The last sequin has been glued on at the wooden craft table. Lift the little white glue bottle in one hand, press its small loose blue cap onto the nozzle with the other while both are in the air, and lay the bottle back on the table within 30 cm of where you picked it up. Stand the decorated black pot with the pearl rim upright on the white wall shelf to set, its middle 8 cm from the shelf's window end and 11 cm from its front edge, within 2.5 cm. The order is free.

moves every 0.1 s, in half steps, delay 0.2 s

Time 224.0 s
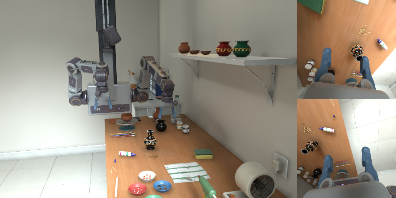C512 R436587581500600500402500482072e390528620 L526603587500600500402500481072e500527644

hold
B500499502
B501495507
B502490514
B503485521
B504480528
B505476535
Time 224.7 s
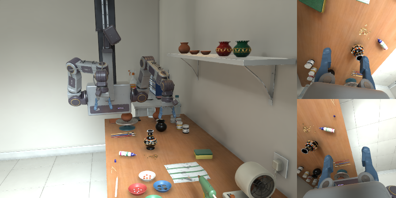C512 R436587581500600500402500480072e389528619 L526602588500600500402500480072e498527644

B505471542
B506467548
B508463554
B509459559
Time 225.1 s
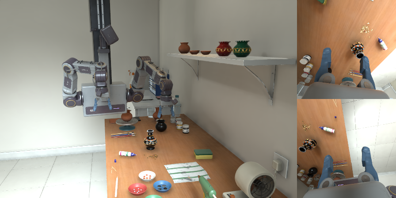C512 R436587578500600500404500470072e386528611 L525602594500600500405500470072e492527647

B510455565
B511452569
B512449574
B513447577
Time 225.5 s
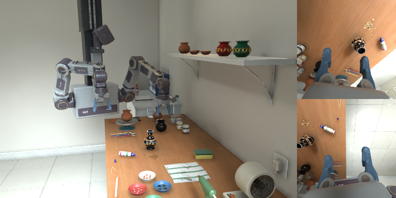C512 R436587573500600500411500455072e381528598 L521602604500600500411500455072e480527651

B514445581
B514443584
B514441586
B514440587
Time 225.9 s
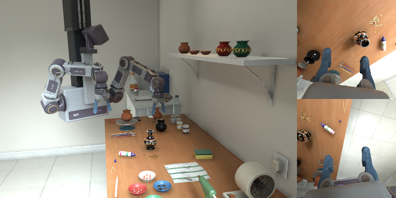C512 R438587567500600500423500436072e379528579 L514603616500600500423500436072e463527652

B515440588
B515439589
B515439588
B515440587
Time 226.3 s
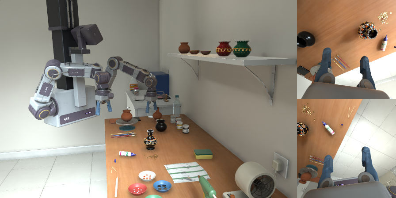C512 R441587561500600500441500419072e381528557 L503603627500600500441500419072e445527650

B515441586
B514442585
B513444582
B513446578
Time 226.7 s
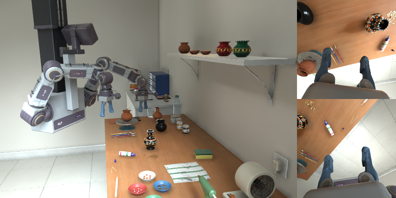C512 R447587555500600500464500407072e389528537 L489603635500600500464500407072e427527642

B512449575
B511452571
B510455566
B510458561
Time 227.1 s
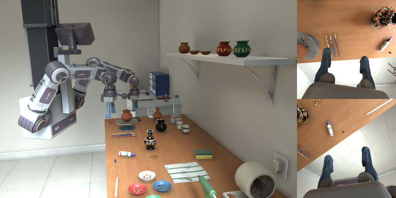C512 R452587551500600500486500401072e401528520 L476603639500600500486500401072e413527632

B509461556
B507465550
B506470544
B505475537
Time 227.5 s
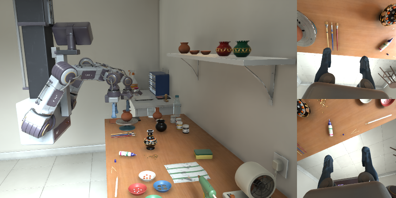C512 R458587550500600500504500400072e412528510 L465603640500600500504500400072e405527622

B504479530
B503484523
B502489517
B501494509
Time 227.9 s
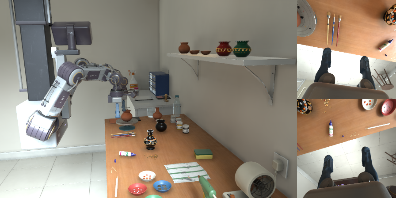C512 R461587549500600500515500401072e420528504 L458603639500600500515500401072e400527615

hold
hold
hold
hold
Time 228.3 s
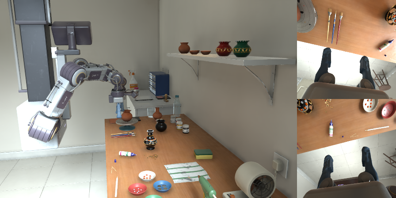C512 R462587549500600500518500402072e422528503 L456603639500600500519500402072e399527613

hold
R499516488500496500466 L505514474500506500480
R499536478500490500500 L510530445500512500500
R497556463500484500500 L516548413500518500500
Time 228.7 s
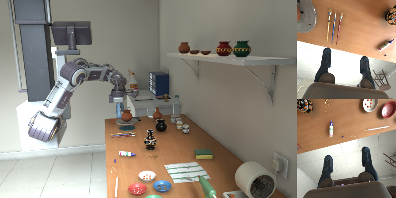C512 R462587549500600500518500402072e422528503 L456603639500600500518500402072e399527613

R497568454500482500500 L519556392500520500500
R496574452500480500500 L520562384500522500500
R496578450500480500500 L520564379500524500500
R496576450500480500500 L521564378498526499500
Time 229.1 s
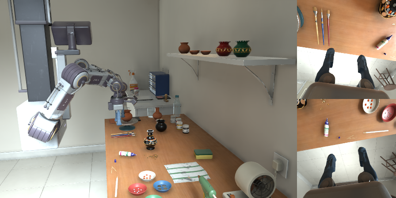C512 R461597543500600500527500404052e426529496 L459610625500600500508500400053e402527608

R496578450500480500500 L521566378498526499500
R494576451500478500500 L521564378498526499500
R496578450500478500500 L521564378498524499500
R495576449500480500500 L521564378498524499500
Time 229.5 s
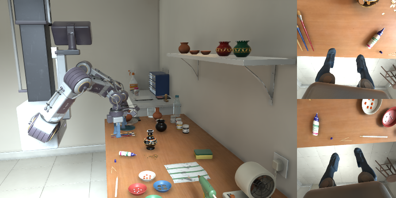C512 R461610534500600500538500408038e431533488 L462622604500600501493501400052e408531601

R496576450500480500500 L522564380498524499500e541546457
R495564458500482500500 L519556396498522499500e539546472
R497552468500486500500 L516544417498518499500e533540486
R498530481500492500500 L510526450e521526497
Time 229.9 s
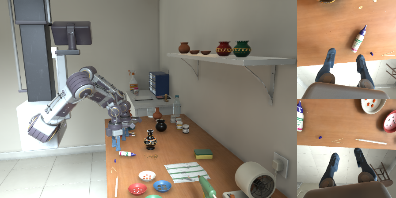C512 R460623526500600500550500413038e435537482 L466633583499600500479500402052e415538592

L505512476e511512501
Le504502502
L500500500501500498500
hold
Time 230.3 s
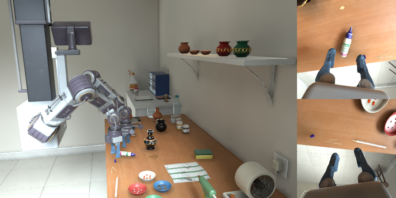C512 R460629523500600500554500416038e437540479 L467637575500600500473500404052e420543590

hold
L502516501500500500492
L501536503e518522508
L501558503e528538511
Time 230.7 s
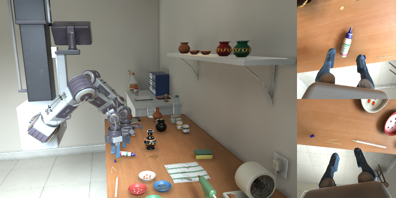C512 R459629523500600500554500416038e437540479 L467637575500600500473500404052e420543590

L501566503e531544510
L500562500e527542504
L500552500e523534504
L500536500e516526507
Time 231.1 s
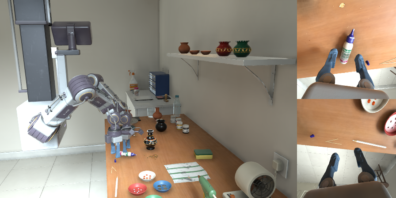C512 R459629523500600500554500416038e437540479 L468647575500600500473500404044e423548591

R500502500 L500524500e512518508
L500514500e506512505
hold
hold
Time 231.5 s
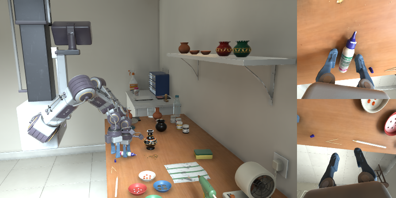C512 R460629523500600500554500416038e437540479 L468653575500600500473500404044e427553592

hold
L500500500500500500479
hold
L500500500
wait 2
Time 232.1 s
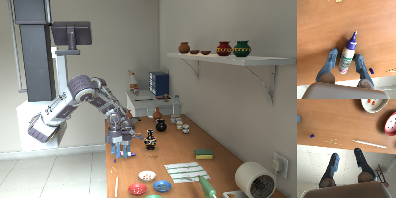C512 R459629523500600500554500416038e437540479 L468654575500600500473500404042e427554592

hold
L500496500
L500478500499502497500
L499456502496506494500
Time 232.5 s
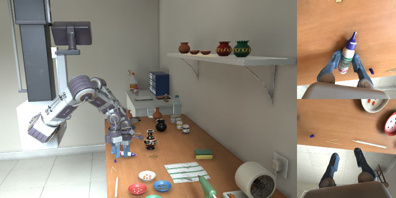C512 R459629523500600500554500416038e437540479 L468654575500600500473500404023e427554592

L495426506492514490500
L492408514486520483500
L488420517481524478500
R500500500 L485444518481528474500
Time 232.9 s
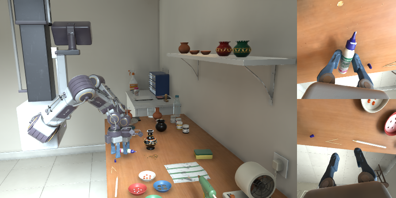C512 R460629523500600500554500416038e437540479 L467647575503600498470499405023e424549594

L482462520479530473500
L477464527479532473500
L472462531478530472500
R499502506 L472460533478530472500
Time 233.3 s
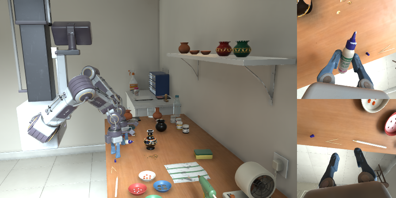C512 R460629523500600500554500416038e437540479 L465636578517598486455495411023e416538603

R496510527 L470460532478530472500
R490522555 L470460532479530473500
R484536587 L470460532479530473500
R480544607e531534596 L469460534479530473500
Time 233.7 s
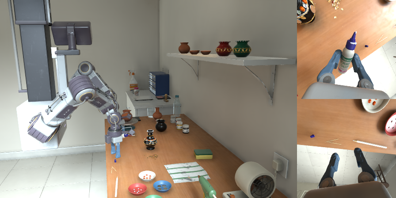C512 R459629524500600500554500416038e437540480 L460629584529591470439493421023e407533616

R478548620e529542605 L472460533478530472500
R478548620 L472462533479530473500
R480542607 L474466528482526476500
R483534585 L477474520487522481500
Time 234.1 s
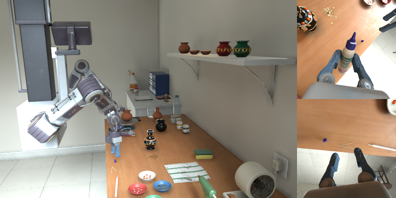C512 R457636540500600499554499416038e442545495 L455622589536581453425496434023e397532630

R489520552 L486484511490514489500
hold
R499502506
hold
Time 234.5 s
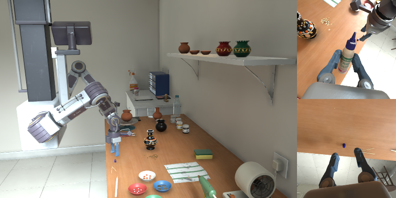C512 R453642556500600499554500416038e443551510 L451617594538571441416500446023e389534639

hold
R500518500500500500490
R503536499
R503552499
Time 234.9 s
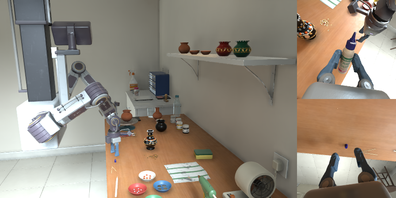C512 R453643556500600500554500416038e443551510 L451617594538571440416500446023e388535639

R501554498
R500544500
R500530500
R500516500
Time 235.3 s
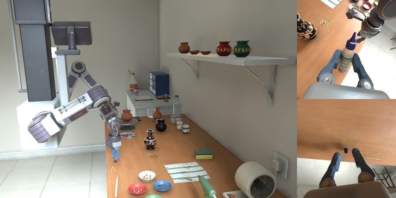C512 R454650556500600500554500416028e445556512 L451617594538571440416500446023e388535639

hold
hold
hold
R500500500500500500472
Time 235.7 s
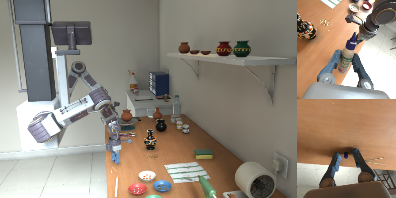C512 R454654556500600500554500416028e446558514 L451617594538571440416500446023e388535639

hold
hold
hold
hold
hold
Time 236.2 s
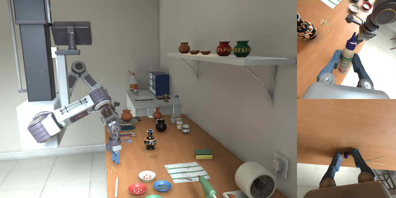C512 R454654556500600500554500416022e446558514 L451617594538571440416500446023e388535639

hold
hold
hold
hold
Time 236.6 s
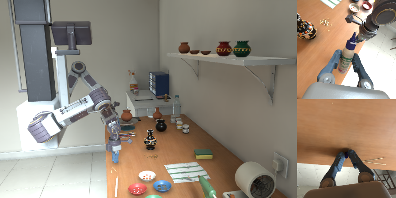C512 R454654556500600500554500416008e446558514 L451617594538571440416500446023e388535639

R500496500502500501500
R500476500505500502500
R501450503509500504500
R504428511516500509500
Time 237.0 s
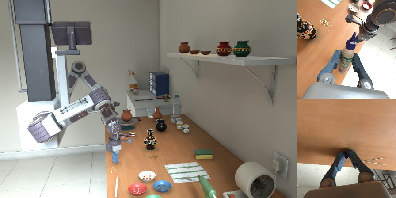C512 R454654556500600500554500416008e446558513 L451617594538571440416500446023e388535639

R509416519522500514500
R516404532530500520500
R523392541535500525500
R527384547540500527500
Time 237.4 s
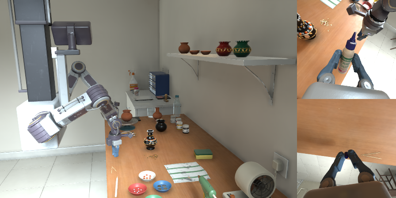C512 R454643558496600508554509416008e445552507 L451617594538571440416500446023e388535639

R530380551540500527500
R530378551543500526500
R528380550541498525500
R521392549541498525500
